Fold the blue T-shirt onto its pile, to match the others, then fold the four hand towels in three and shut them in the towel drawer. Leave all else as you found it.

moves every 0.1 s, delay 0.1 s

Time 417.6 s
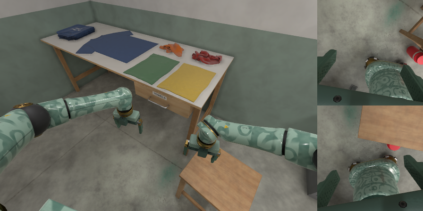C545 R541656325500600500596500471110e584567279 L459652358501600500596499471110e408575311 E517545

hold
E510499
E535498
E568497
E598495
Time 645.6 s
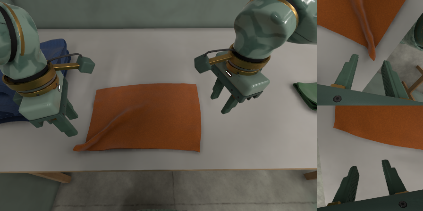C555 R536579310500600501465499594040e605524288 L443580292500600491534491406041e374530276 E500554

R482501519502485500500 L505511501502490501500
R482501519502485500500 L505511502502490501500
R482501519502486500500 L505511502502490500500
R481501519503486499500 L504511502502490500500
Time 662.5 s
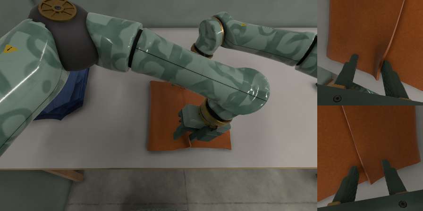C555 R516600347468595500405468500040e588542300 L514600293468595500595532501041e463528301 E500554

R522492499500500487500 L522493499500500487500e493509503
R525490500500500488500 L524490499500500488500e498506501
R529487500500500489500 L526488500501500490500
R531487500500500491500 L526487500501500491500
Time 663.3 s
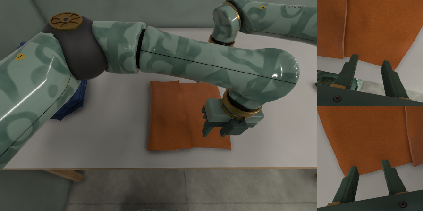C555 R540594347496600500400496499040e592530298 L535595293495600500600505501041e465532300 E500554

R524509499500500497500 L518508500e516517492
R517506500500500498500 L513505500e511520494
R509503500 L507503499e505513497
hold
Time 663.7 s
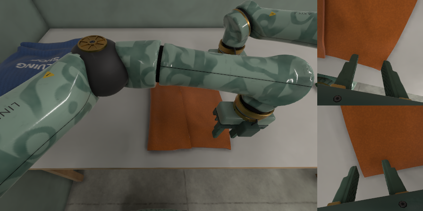C555 R549598347500600500400500499040e597530295 L542598294495600500600505501041e472539297 E500554

R500499499
hold
hold
hold
R500502501 L502502500500500498500
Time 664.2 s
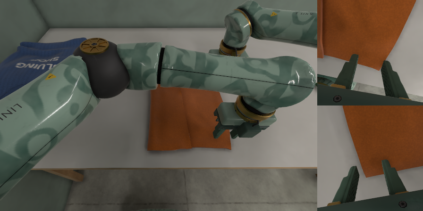C555 R549598347500600500400500499040e597530295 L543598293496600500600504501041e472539297 E500554

R500505503 L504505499500500496500
R500508503 L504508499500500495500
R500511502 L504511499500500496500
R500512500 L502513499
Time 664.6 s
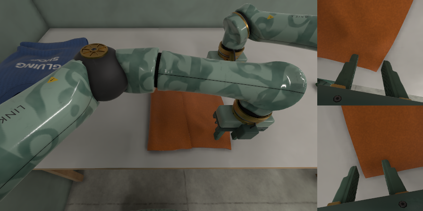C555 R549600348500600500400500499040e596531295 L544600293501600500600499501041e471541297 E500554

R500512499 L500514499500500499500
R500509499 L500511500
R499507500 L500508500
hold
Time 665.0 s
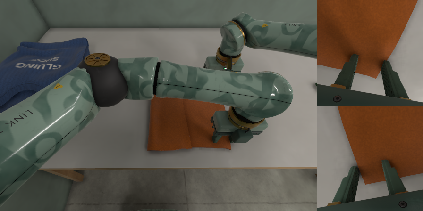C555 R549605349500600500400500500040e596534296 L545605293503600500600497501041e471545297 E500554

hold
R500503500500500500493 L500503500500500500493
hold
R501503499500500499493
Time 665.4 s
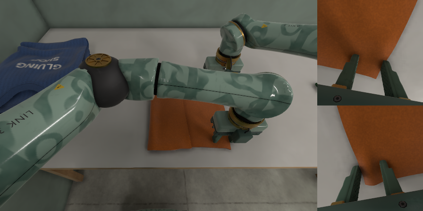C555 R549605349500600500400500500033e596535296 L545606294502600500600498500034e471546297 E500554

L500503500500500499493
R501503499499500500493
L500503500500500500493
R501503500500500499493
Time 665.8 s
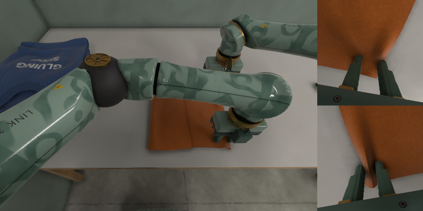C555 R549605349499600500400499499020e596535296 L545606293502600500600498500021e471546297 E500554

R501503500500500499500 L501503500500500500493
R501503500500500500495
L501503500500500499494
R502503499500500499497
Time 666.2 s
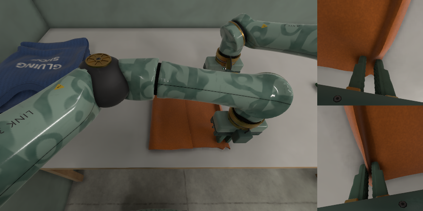C555 R549605349499600500400499499008e596535296 L545606294502600500600498500009e471546297 E500554

L500503499500500500497
hold
L500503500500499500497
R501503500500500500497
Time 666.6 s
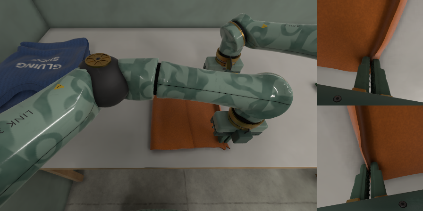C555 R549605349500600501400500499005e596534296 L545606293502600501600498500003e471546297 E500554

L500503500499500500500
hold
hold
R500496500499500498500 L499497499500500499500
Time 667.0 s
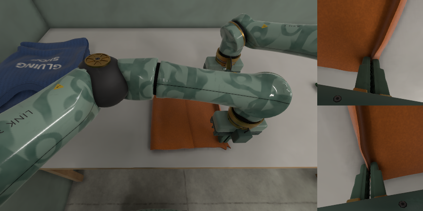C555 R549605349499600501400499499004e596535296 L545606294503600500600497501003e471546297 E500554

R497488500499500497500 L497490499500500498500
R493477500500500495500 L494481499500500496500
R491469498501500494500 L492474499500500495500
R488469499500500493500 L490473499500500495500
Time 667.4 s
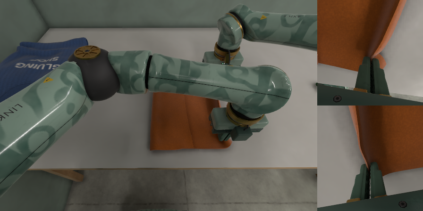C555 R547598348505600500400505499004e594531297 L543600293507600501600493501003e467543299 E500554

R485472499500500493500 L487476499500500495500
R479476500500500493500 L483479499500500493500
R475478499500500493500 L479482499499500493500e468501509
R472483499500500492500 L477486499499500493500
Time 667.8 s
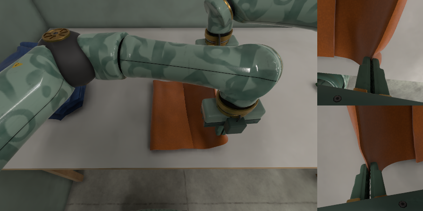C555 R538586348515599500401515499004e583521301 L535589293518598501598482501003e454539304 E500554

R470488499500500492500 L476491499500500493500
R469493499500500493500 L475495499500500492500
R468495499501500493500 L474497499500500492500
R468499499501500492500 L474500499500500493500
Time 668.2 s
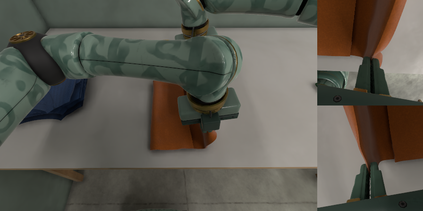C555 R527583348525597500403525500004e571518303 L526586293528596501596472501003e442541306 E500554

R469504498500500492500 L474503499500501493500
R469508499500499493500 L475506500499501493500e461523494
R470510499501499493500 L476509499499500492500
R472514498501500492500 L477512499500499492500
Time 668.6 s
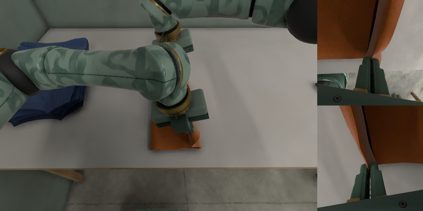C555 R513585348535594500406535499004e552519305 L515588293538592500592462500003e425548305 E500554

R474518498501500492500 L478515499500500492500
R479522499500500492500 L482518499500500491500
R484525499500500491500 L487520500500500491500
R489522499501499492500 L492518500500500492500
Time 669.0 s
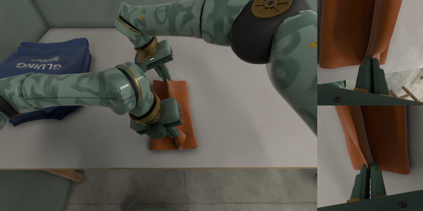C555 R503593347546589500411546500004e534526303 L507595293550586500586450501003e409560298 E500554

R493516499501499495500 L495513499500500494500
R497508499 L498507499
R500503499500500499500 L499502499501500499500
L500500500
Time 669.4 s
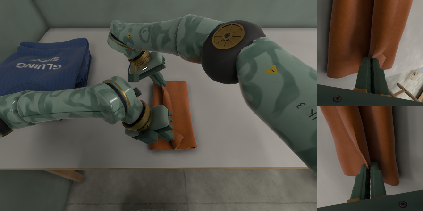C555 R500599347552586501414552499004e524534300 L505600293556583500583444501003e403568292 E500554

R500499499
hold
hold
R500500500500500500516 L500500499500500500517
hold
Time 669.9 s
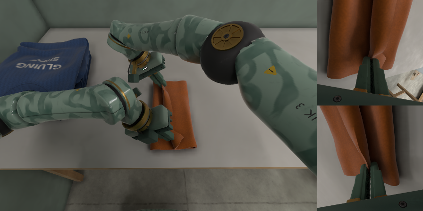C555 R500599347552585501415552499006e523534300 L505600293556583501583444500003e402568291 E500554

hold
hold
hold
R500499499
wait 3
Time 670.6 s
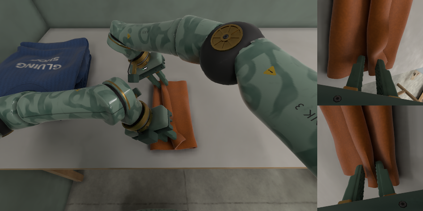C555 R500599347552585501415552499020e523534300 L505600293556583501583444500020e402568291 E500554

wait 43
R498499500500500502520 L497499500500500503521
R495500500500500505500 L493499500500500506500
R491500499500500509500e514499506 L490499500500500509500
R488499499500500512500 L487499499500500512500
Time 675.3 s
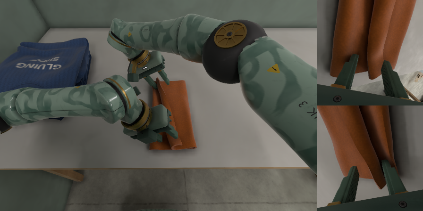C555 R499599347548588501412548499040e524533300 L502600293551586501586449500041e403566292 E500554

R487499500500501513500 L486499499499500514500
R486498500500501513500 L486498499499500514500
R484497499500500514500 L484497499500500514500
R483495499500500514500 L483495499500500514500
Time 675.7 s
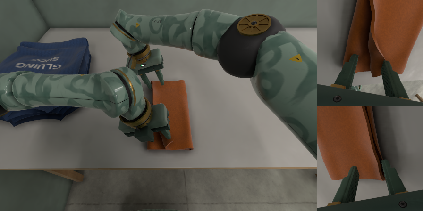C555 R493599347530595500405530500040e531533303 L496599293533594500594467501041e406557297 E500554

R485493499500500514500 L484493499500500514500
R489491500500500513500 L485490500500500513500e510475507
R496485501500500510500 L487484502500500511500
R502479502500500507500 L488478504500500509500
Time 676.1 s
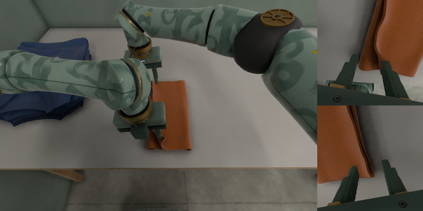C555 R487596347511599500401511500040e538532305 L489596293515599501599485501041e409546301 E500554

R505474502500500506500 L488473506499500508500
R507472503500500506500 L489470506499500508500
R507476503500500505500 L491475505500500506500
R505483502499500503500 L494482503500500504500
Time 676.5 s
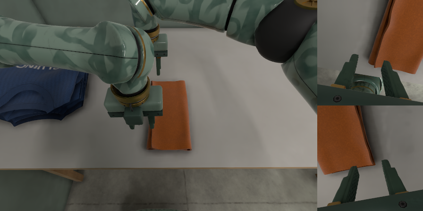C555 R490585349502600501400502500040e546527306 L484585296503600500600497501041e410532302 E500554

R501491500499500502500 L496490502
L499497501500500501500
hold
hold
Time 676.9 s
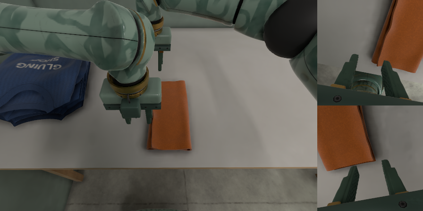C555 R490581349500600500400500500040e548525306 L483582297500600500600500501041e410527302 E500554

L500499499
B500498500
B501493499
B501487499
B501482499
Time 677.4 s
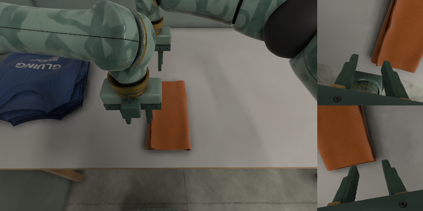C555 R490582349500600500400500500040e549525306 L483581296500600500600500501041e411527302 E500554

B502477498
B503472497
B503468497
B503463497
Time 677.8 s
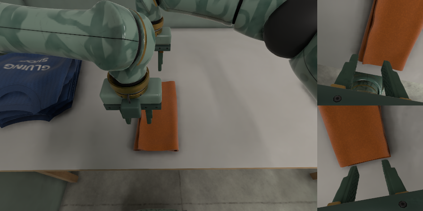C555 R490582349500600500400500500040e548525306 L483581296500600500600500501041e411527302 E500554

R501499499 B504458497
B504453496
B504449496
B505446496
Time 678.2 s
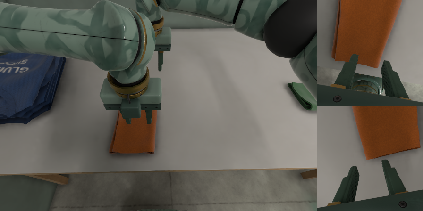C555 R490582349500600500400500500040e548525306 L483581296500600500600500501041e411527302 E500554

B506443495
B506439494
B505435494
B505433494
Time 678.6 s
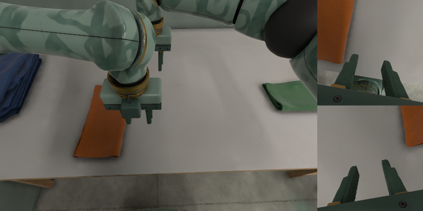C555 R490582349500600500400500500040e549525306 L483582296500600500600500501041e411527302 E500554

B506431495
B507429494
B507427494
B506426494
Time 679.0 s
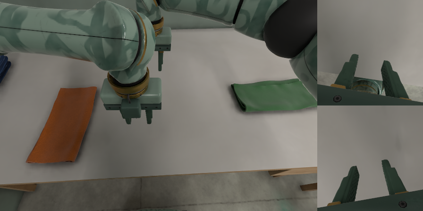C555 R490582349500600500400500500040e553525306 L483582296500600500600500501041e415527302 E500554

B506426494
B506425494
B506425493
B507425493
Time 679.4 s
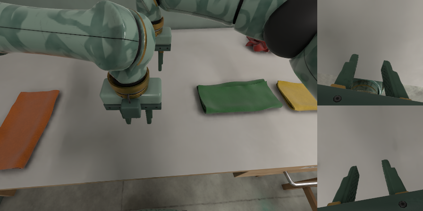C555 R490582349500600500400500500040e548525306 L483581296500600500600500501041e411527302 E500554

B507425494
B506426494
B506429494
B506430494
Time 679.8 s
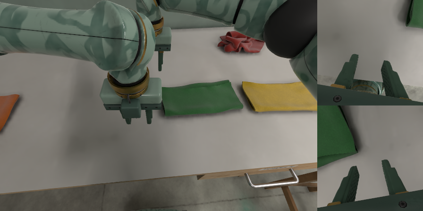C555 R490582349500600500400500500040e548525306 L483581296500600500600500501041e410527302 E500554

B506432494
B506435494
B505438495
B505441495
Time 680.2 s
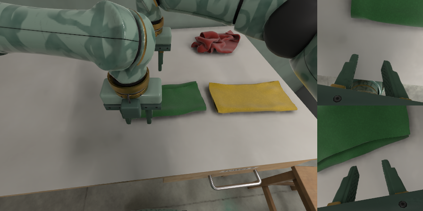C555 R490582349500600500400500500040e548525306 L483581296500600500600500501041e410527302 E500554

B505444495
B505447496
B504451496
B504456496
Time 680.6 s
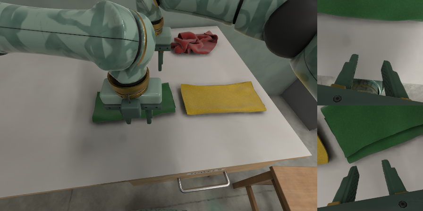C555 R490582349500600500400500500040e548525306 L483581296500600500600500501041e410527302 E500554

B504461497
B503465497
B502470497
B502475498
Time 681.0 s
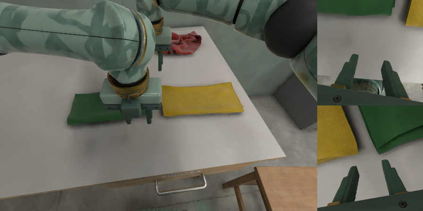C555 R490582349500600500400500500040e548525306 L483581296500600500600500501041e410527302 E500554

B502480498
B502484499
B501490499
hold
